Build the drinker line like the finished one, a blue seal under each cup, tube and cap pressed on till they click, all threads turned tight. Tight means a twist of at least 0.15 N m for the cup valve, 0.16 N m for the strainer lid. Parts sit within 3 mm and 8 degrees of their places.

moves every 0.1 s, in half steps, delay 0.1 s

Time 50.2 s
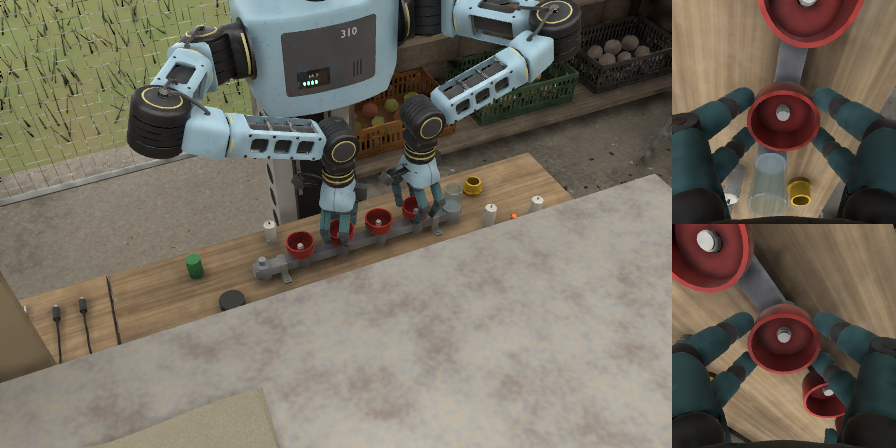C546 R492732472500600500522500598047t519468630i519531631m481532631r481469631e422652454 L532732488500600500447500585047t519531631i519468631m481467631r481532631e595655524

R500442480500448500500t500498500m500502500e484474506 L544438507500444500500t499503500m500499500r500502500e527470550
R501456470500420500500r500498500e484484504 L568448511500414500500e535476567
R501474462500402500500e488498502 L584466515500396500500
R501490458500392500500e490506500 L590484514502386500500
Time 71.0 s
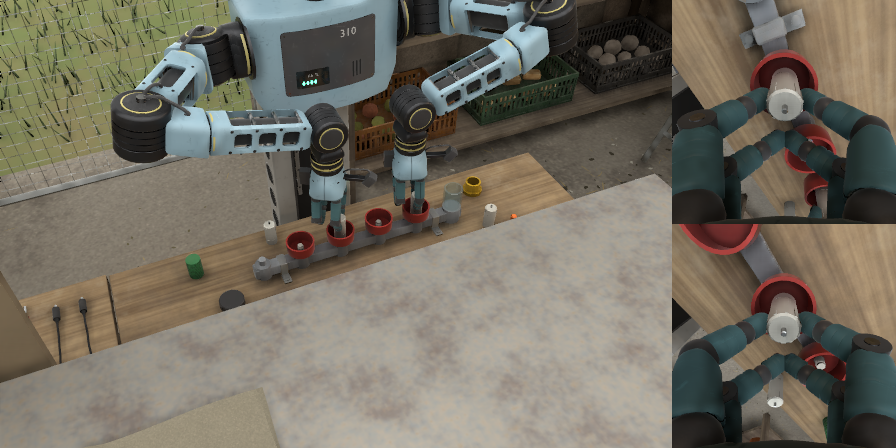C546 R488727474500600500463500407017t518483630i519517630m481505627r481495627e416655455 L527729489500600500481500402017t519517630i519484631m481496626r481506627e592651521

R516498520500650500500 L512498522500648500500
R518498516500648500500 L518498518500650500500
R522498512500648500500 L520498514498650500500
R522498506500648500500e526496498 L524498508498648500500e514500522
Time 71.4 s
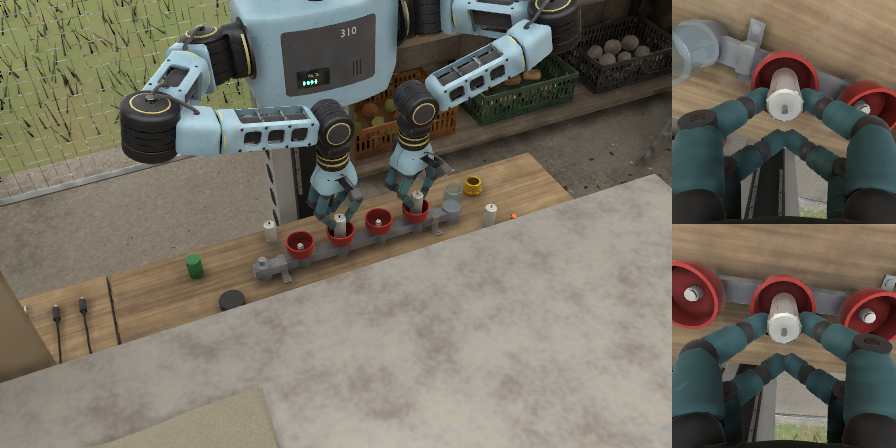C546 R491727476500600500404500471017t518484630i519517631m481505627r481495627e420656454 L530729492500600500412500453017t519517630i519484631m481496626r481506627e595652525

R524498502500648498500e524494498 L524498502498648500500e514498522
R522498496500648498500e522494498 L524498496500648500500e512498520
R520498492500648498500 L522498492500650500500e508502514
R518498488500648500500 L520498486500650500500e506502510
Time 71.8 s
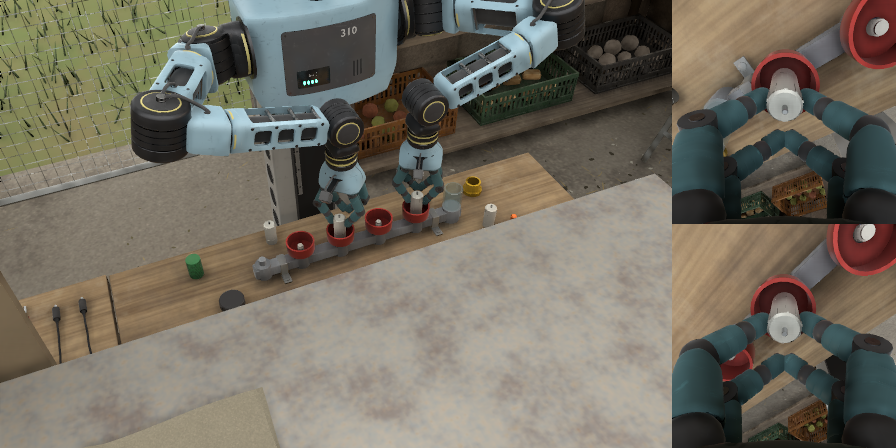C546 R495727476500600500417500556017t518484630i519517631m481505627r481495627e424655454 L534729492500600500408500539017t518517630i519484631m481496626r481506627e597652528

R514498484500648500500 L516498482498648500500e504504506
R510498482498648500500 L512498478498648500500e502504502
R506498480498648500500 L506498476498648500500e496502494
R500498480498648500500t500523489m500477485r500523485 L502498476500650500500e492502488
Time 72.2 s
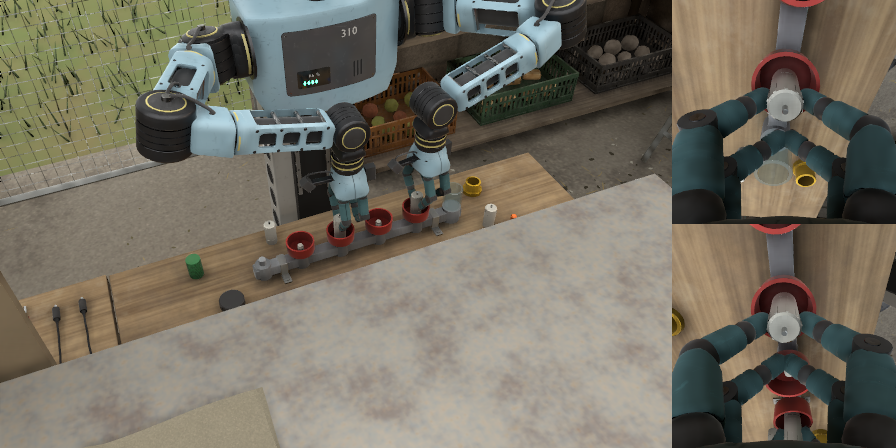C546 R497728472500600500491500600017t518484630i519517631m481505627r481495627e425655454 L537729489500600500472500596017t518517630i519484631m481496626r481506627e598652529

R496498480500646498500 L496498476500646500500e494504486
R492498484500630498500 L492498480500630500500e492504484
R492498488500606500500 L490498484498604500500e492502486
R494498494500566500500 L492498492498566500500
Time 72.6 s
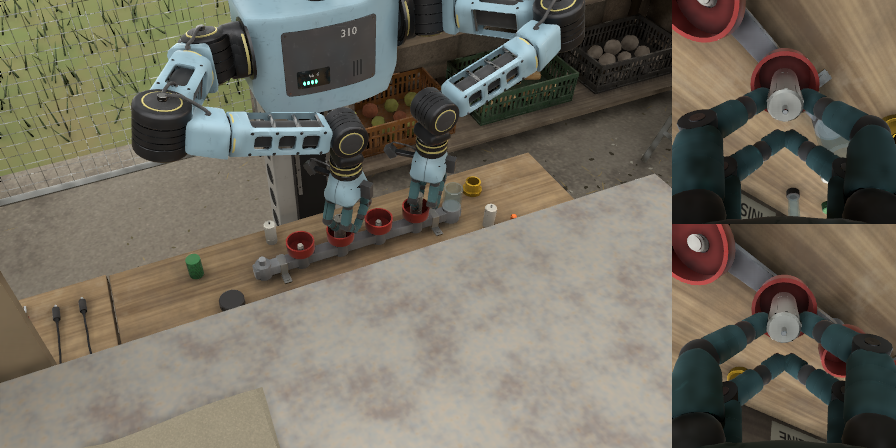C546 R496728469500600500564500577017t518484630i519517631m481505627r481495627e423654454 L536729485500600500549500587017t518517630i519484631m481496626r481506627e597653527

R498498498500532500500
L496498500500510500500
hold
hold
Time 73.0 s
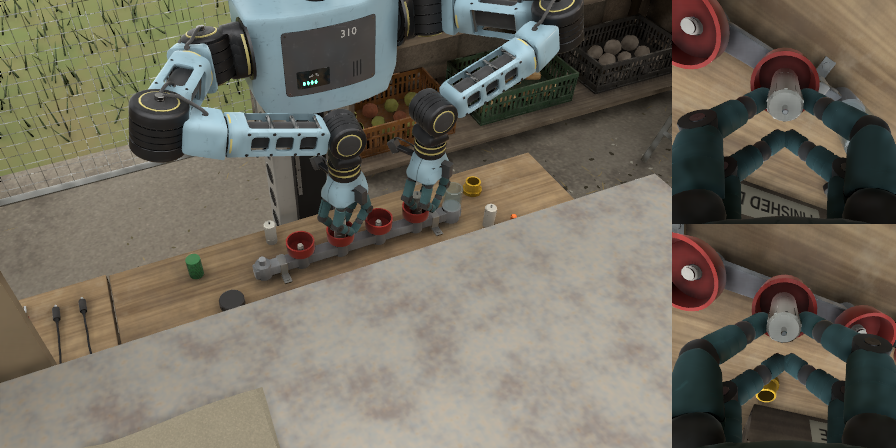C546 R495728468500600500574500567017t518483630i519517631m481505627r481495627e423654454 L536729484500600500561500579017t518517630i519484631m481496627r481506627e596653526

Rt500518492i500473486m500482489r500518489 Lt500483493i500527486m500517490r500483490
R502498502500498500500t500506498i500490497m500493497r500506497 L498498502t500494498i500510496m500506497r500494497
R502498504500494500500t500499500i500501500m500501500r500499500 L498498502500492502500t500501500i500499500m500499500r500501500
R502498504500486500500t500497500i500503500m500503500r500497500 L500498504500484500500t500503500i500497500m500497500r500503500
R502498506500468500500t500496500i500505500m500505500r500496500 L502498506500468500500t500504500i500495500m500495500r500505500
R504500508500448500500t500495500i500507500m500511502r500488502 L502498510500448500500t500506500i500494500m500488502r500511502
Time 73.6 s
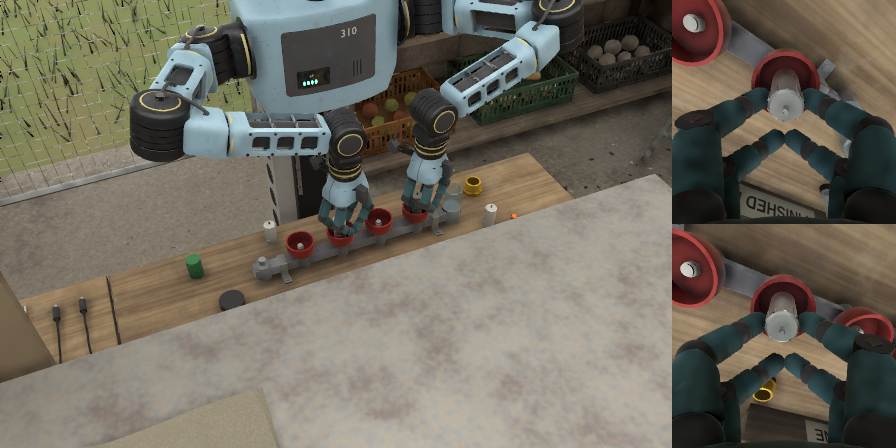C546 R496727469500600500569500572024t518479631i519520631m481508627r481492627e423654454 L536729485500600500554500584024t518521631i519481631m481492627r481509627e596653526

R504500514500414500500t500495500i500504500m500512503r500487503 L502500516500414500500t500504500m500487503r500512503
R506500520500382500500t500499500m500511503r500489503 L502500522500382500500t500501500m500488503r500510503e508498512
R504498524498362500500m500507502r500493502 L500500524500362500500i500499500r500507502e508496512
R500498526498354500500m500505501r500496501 L496498526500354500500m500495501e506496510
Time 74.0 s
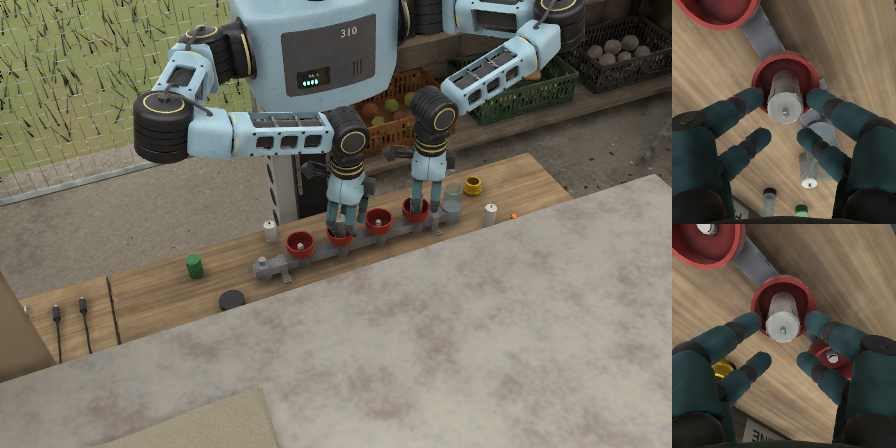C546 R497727471500600500514500599031t518476631i519523631m481521630r481479631e425655454 L536729488500600500496500600032t518524631i519476631m481479630r481521630e598653528

R494498524500352500500 L492498524500352500500e504496506
R488500522500352500500r500498500 L486500522500350500500m500498501e500496500
R484500520500352500500 L482500518500350500500e496496494
R480500516500352500500 L478500514500352500500e492498488
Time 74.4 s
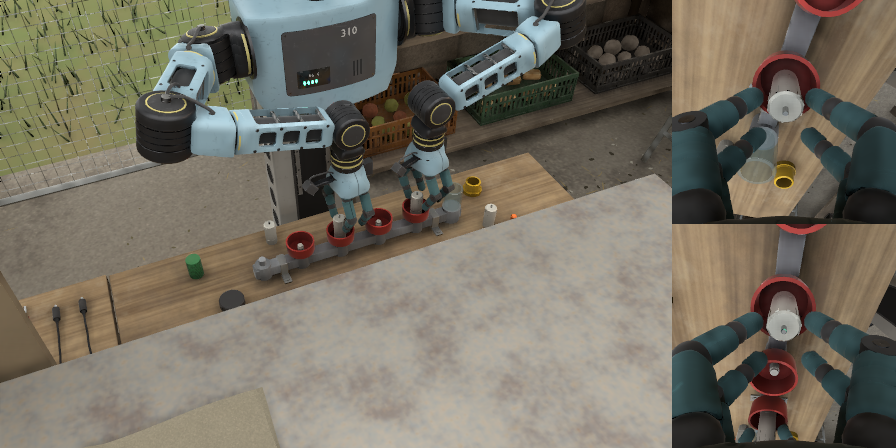C546 R496727475500600500432500574031t518477631i519523631m481523631r481477631e425655454 L535729491500600500420500559031t518524631i519476631m481476631r481523631e598652529

R478498512500352500500 L474498508500352500500e492500484
R476498506500352500500 L474498504500352500500e488498480
R476500502500352500500 L474498498500352500500e486498478
R476500496500352500500 L476500494500352500500e486500478
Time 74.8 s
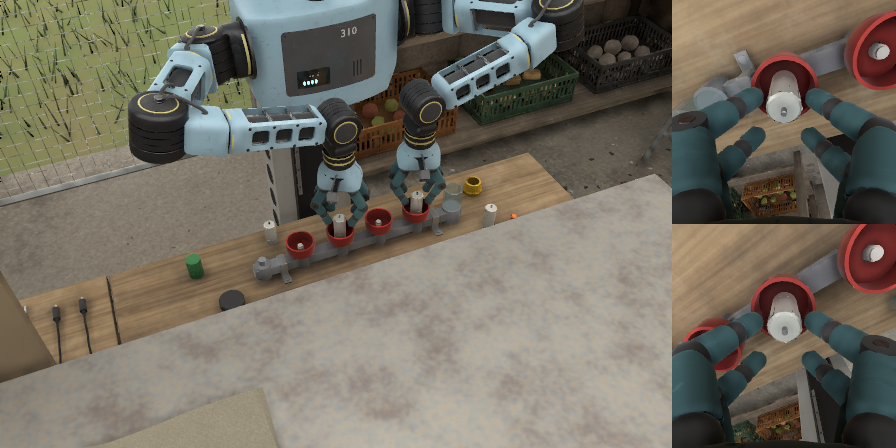C546 R492727476500600500400500494031t518477631i519523631m481523631r481477631e421655454 L531729492500600500403500475031t518524631i519476631m481476631r481523631e595652525

R478500492500352500500 L478500488500350500500e482500476
R480498488500352500500 L482500484500350500500e486496480
R484498484500352500500 L486498480498352500500
R488498482500352500500 L492498478498352500500
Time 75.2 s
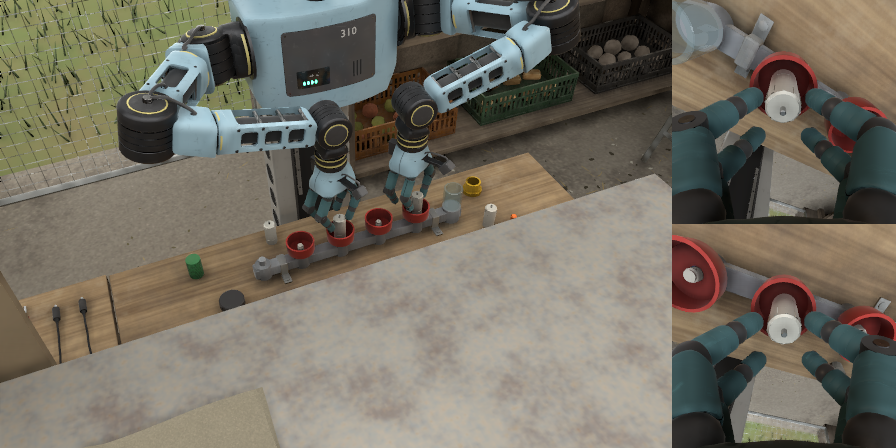C546 R489727474500600500442500419031t518477631i519523631m481523631r481477631e417655455 L527729489500600500459500409031t518524631i519476631m481476631r481523631e593651522

R494500480500352500500e488500502 L496498478500352500500
R498500478498352500500e496498502 L502500478500352502500
R504500478498350500500e500498500 L508500480500352500500
R508498480498350500500e504498500 L514500482500352500500
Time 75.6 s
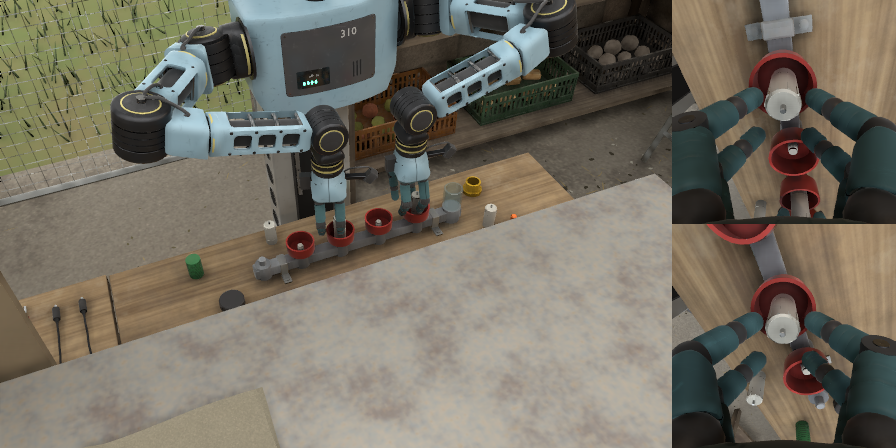C546 R488727470500600500526500404031t518477631i519523631m481523631r481477631e415655455 L527729485500600500544500410031t518524631i519476631m481476631r481523631e591651520

R514498484500352500500 L518498486500352500500
R516498486500356500500 L520498488498354500500e504492508
R516500492500372500500 L518498494500370500500
R514500496500394500500 L516500498500394500500
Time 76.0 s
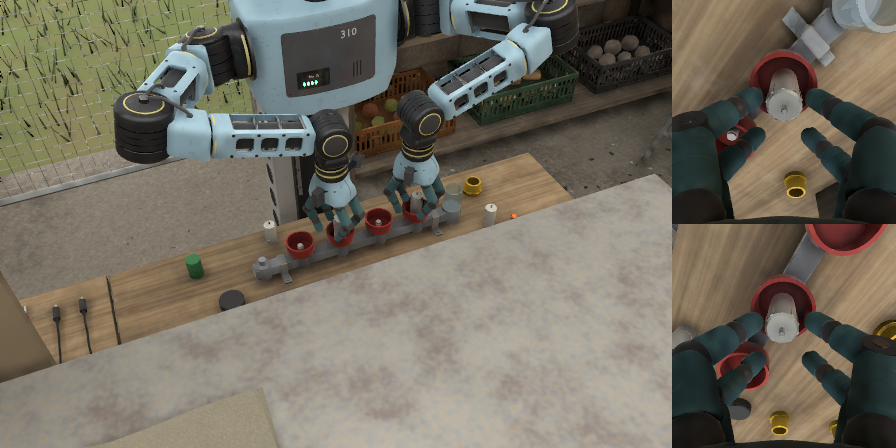C546 R491727468500600500590500457031t518477631i519523631m481523631r481477631e417656455 L530729483500600500597500475031t518524631i519476631m481476631r481523631e592650522

R510500500500432500500 L510500500500434500500
hold
L502498502500490500500
L500498502
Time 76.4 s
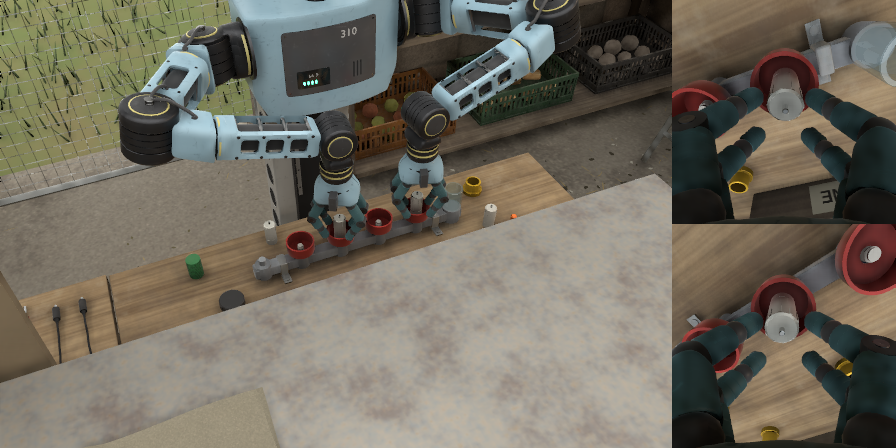C546 R492727467500600500599500485031t518477631i519523631m481523631r481477631e418656454 L532729482500600500600500504031t518524631i519476631m481476631r481523631e593650522

hold
Rt500504500i500495500m500495500r500505500 Lt500495500i500505500m500505500r500496500
Ri500491500m500491500 Lt500490500
R498498500498502500500t500504500i500496500m500496500 L498500502500502500500t500494500m500505500r500496500
Rt500505500i500496500m500496500r500504500 Lt500501500i500505500m500505500r500496500
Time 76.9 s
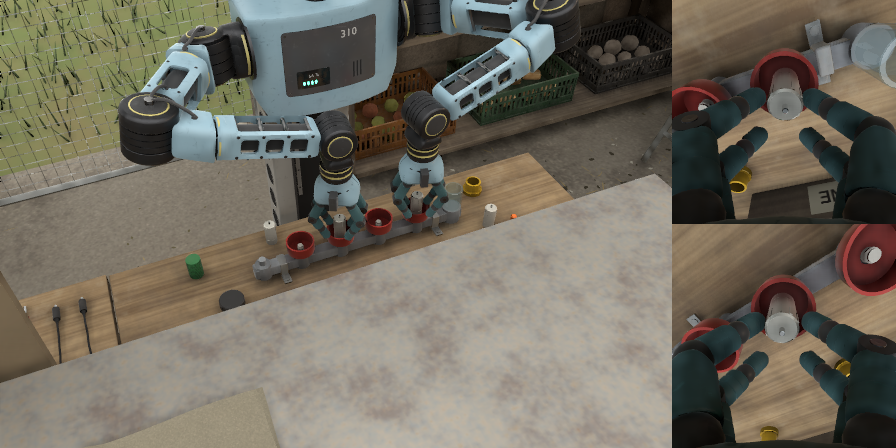C546 R492727467500600500599500485022t518480631i519518631m481518631r481480631e418656454 L532729482500600500600500504022t518519631i519480631m481480631r481520631e593650522

R498500502500504500500t500499500i500501500m500497500r500504500 L498500502500504500500i500505500m500505500r500496500
R498500502500506500500t500499500r500504500 L498500502500506500500i500499500r500496500
R498500502500512500500t500509497i500486495m500488496r500512496 L498500502500512500500t500495499i500506498m500507498r500495499
R496500502500528500500t500520492i500472487m500475487r500524487 L496500502498528500500t500485495i500521491m500519491r500482492
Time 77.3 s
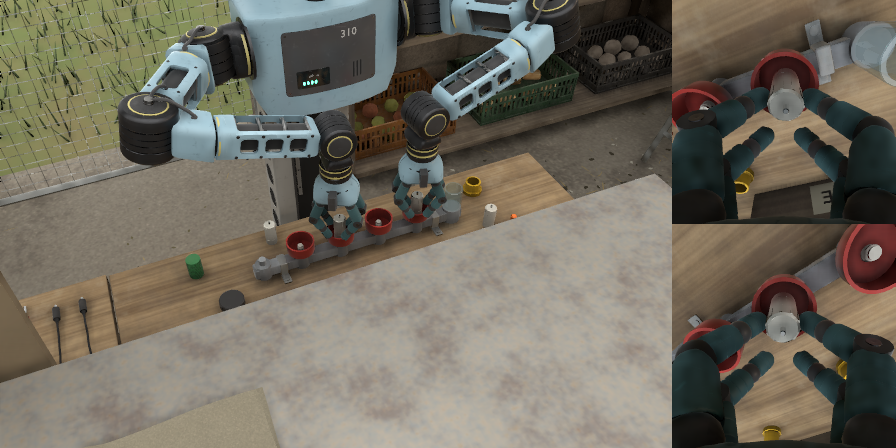C546 R492727467500600500598500482023t518480631i519519631m481515631r481485631e418656454 L532729482500600500600500502023t518520631i519482631m481485631r481516631e593651522

R492498504500550500500t500526488i500464479m500468480r500531480 L490498502498550500500t500477490i500533482m500530482r500471483
R488498508500586500500m500477484r500523484 L484498506500586500500t500477489i500536479m500528482r500472482
R484498512500618500500t500525488i500464479m500477485r500523486e486496502 L480498510500618498500t500476489i500536478
R484498516500638500500e486496502 L480498516500638498500r500477485
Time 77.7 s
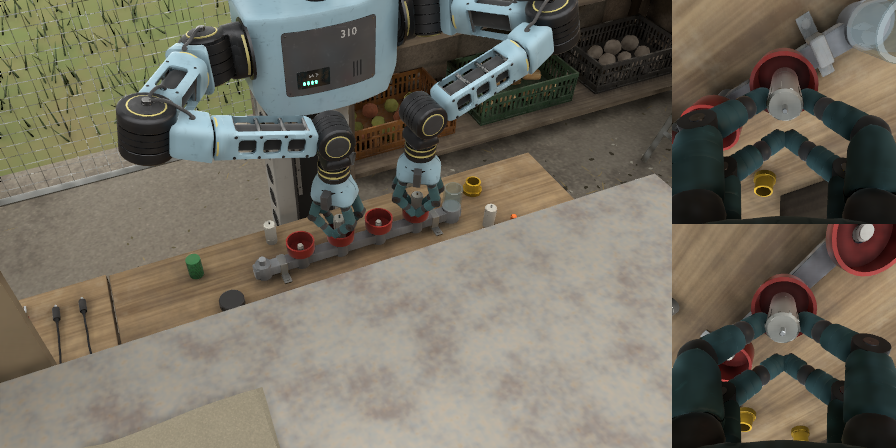C546 R490728468500600500586500449017t518483630i519516630m481505627r481494626e416656455 L530729483500600500594500467017t518517630i519484631m481496626r481506627e592651521

R486498520500646500500e490494502 L482498520500646500500
R490498524500648500500e498494502 L486498522500648500500
R496498526500650500500 L492498524500648500500
R502498526500650500500 L498498526500648500500e504498506
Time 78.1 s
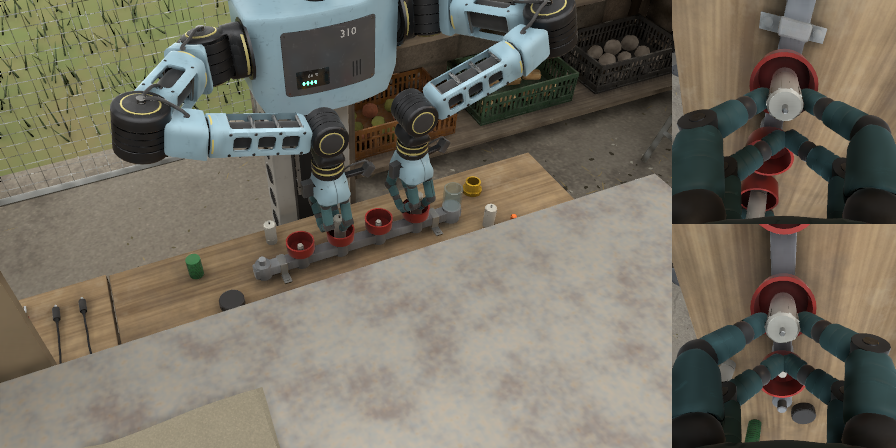C546 R488728471500600500517500402017t518483630i519516631m481505627r481495627e415655455 L527729486500600500536500407017t518517630i519484631m481496626r481506627e592652520

R506498526500648500500 L504498526500648500500e506494510
R512498522500648500500 L508498524500648500500
R516498520500648500500 L514498522498650500500
R520498516500650500500 L518498518498650500500
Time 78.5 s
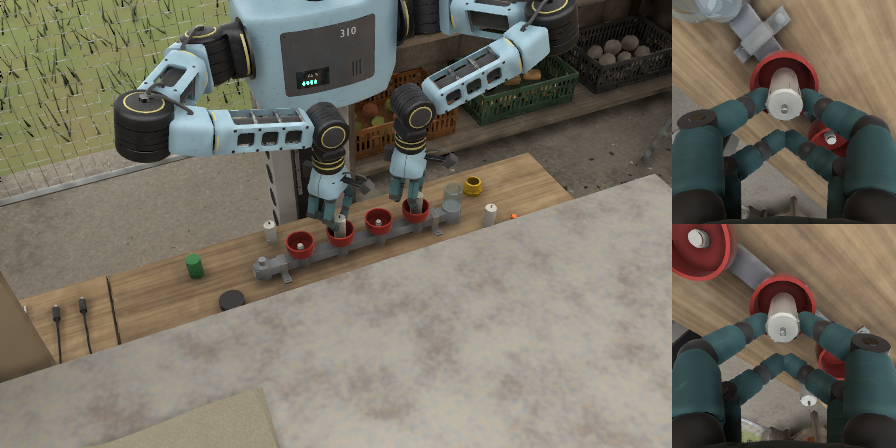C546 R489728475500600500434500425017t518483630i519516631m481505627r481495627e418655454 L527729490500600500450500413017t518517630i519484631m481496626r481506627e593652523

R522498512500650498500e526500498 L522498514500648500500
R524498506500648498500e524498498 L524498508500648500500e512500520
R524498502500648498500e524496498 L524498502500648500500e512498520
R524498496500648498500e522498498 L524498496498648500500e512498520
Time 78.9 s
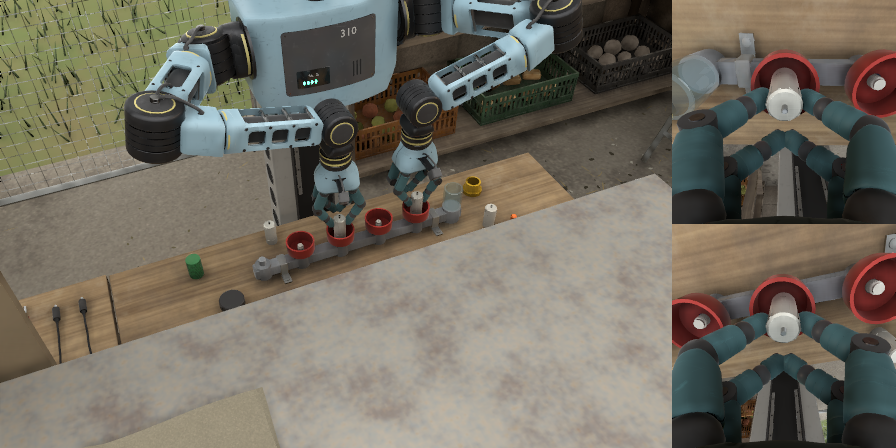C546 R492728477500600500400500504017t518483630i519516631m481505627r481495627e422655454 L531729493500600500401500484017t518517630i519484631m481496626r481506627e596652527

R522498490500648500500e520500498 L524498492498648500500e508500516
R518498486500648500500e512502498 L520498486498650500500
R516498482500648500500e512498500 L518498482500650500500
R510498480498648498500 L512498478500648500500
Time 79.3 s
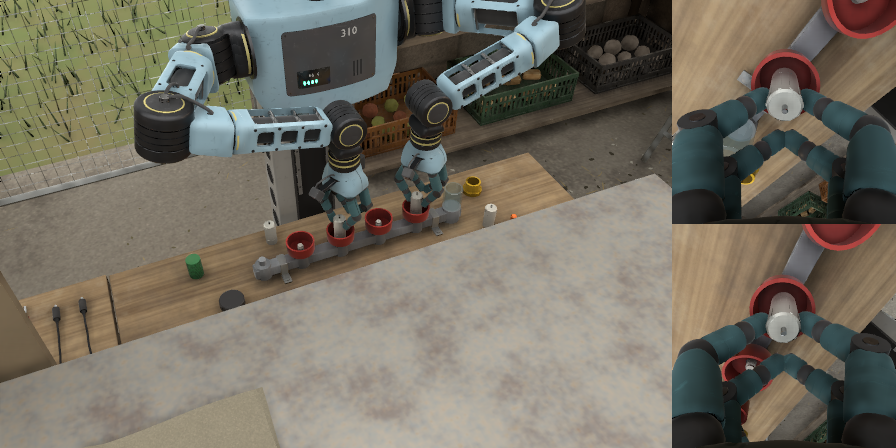C546 R496728475499600501440499580017t518483630i519516631m481505627r481495627e425655454 L535729491500600500426500567017t518517630i519484631m481496626r481506627e598652529

R506498478498650498500 L506498476500648500500
R500498478498650500500 L502498474498648500500e494502490
R496498478500646500500i499464478r500523485 L496498476498646500500e492500486
R492498482500628500500 L492498480500628500500e488500482
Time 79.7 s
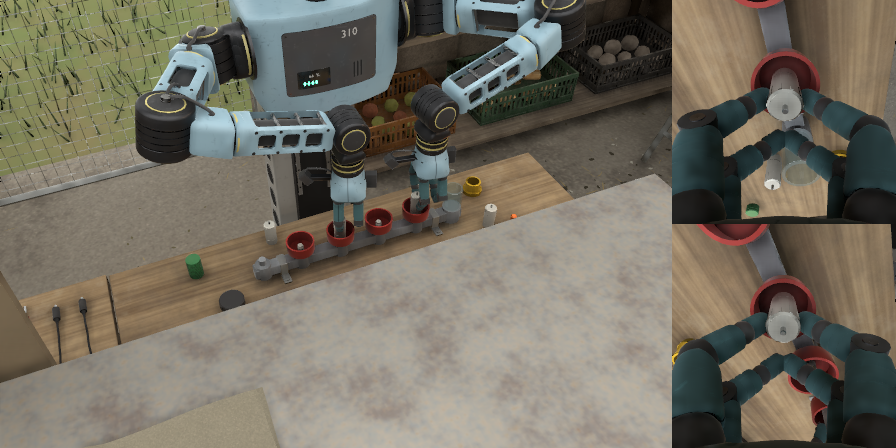C546 R497728471500600500525500597017t518483630i519516631m481505627r481495627e424655454 L537729487500600500505500600017t518517630i519484631m481496626r481506627e597653528

R492498486498604500500 L490498484500604500500e490502484
R494498492498566500500 L492498490500566500500
hold
hold
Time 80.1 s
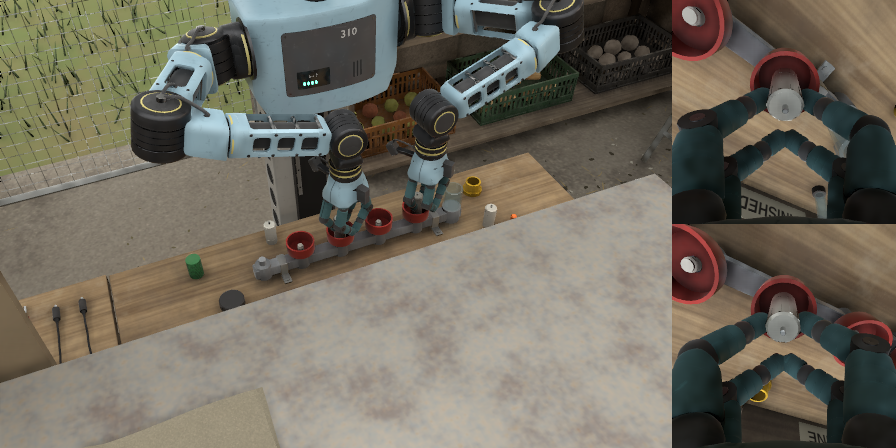C546 R496728469500600500573500568017t518483630i519516631m481505627r481495627e423655454 L536729484500600500559500581017t518517630i519484631m481496626r481506627e596653526

R500498500500502500500
hold
Rt500518492i499471485m500482489r500518489 Lt500482492i500529485m500518489r500482489
R500498502t500506498i500489496m500494497r500506497 Lt500494498i500510496m500506497r500494497
R500498502500498500500t500499500i500501500m500501500r500499500 L498498502t500501500i500499500m500499500r500501500
R500498502500494500500t500497500i500503500m500503500r500497500 L498498502500492500500t500503500i500497500m500497500r500503500
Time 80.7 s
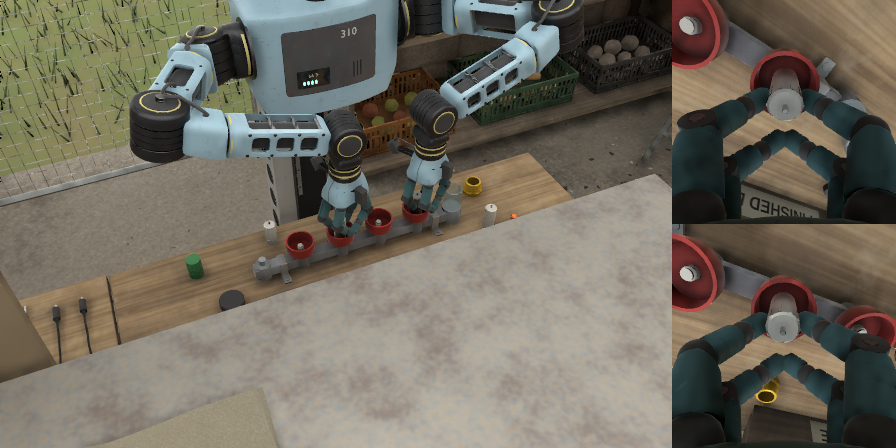C546 R496728469500600500575500566019t518482631i519516631m481505627r481494627e423655454 L536729484500600500560500580018t518518630i519484631m481495627r481507627e596653526

R500498502500486500500t500496500i500505500m500505500r500495500 L500498504500486500500t500504500i500495500m500495500r500504500
R502498506500470500500t500494500i500506500m500512502r500489502 L502498506500468500500t500506500i500494500m500488502r500510502
R504500508500448500500t500496500m500513503r500488503 L502500510500448500500m500487503r500512503
R506500514500414500500t500499500m500511503r500489503 L504500516500414500500t500501500m500488503r500511503
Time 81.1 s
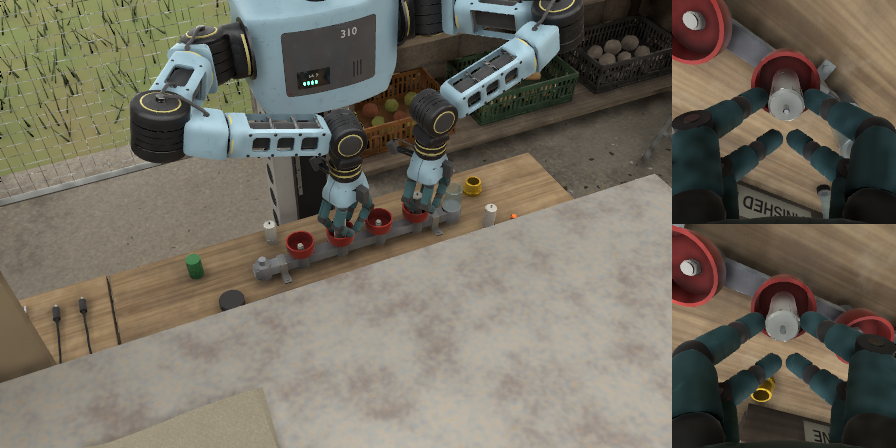C546 R496728469500600500567500575030t518476631i519522631m481513628r481486628e423655454 L536729485500600500551500586030t518524631i519478631m481487628r481514628e597653527

R506500518500384500500i500501500m500507502r500493502 L504500522500386500500i500499500m500492502r500507502e506494512
R504498524500364500500m500504501 L500498524500366500500r500504501
R500498526500356500500r500497501e510496500 L496498526500358500500m500497501
R494498524500354500500 L490500524500356500500
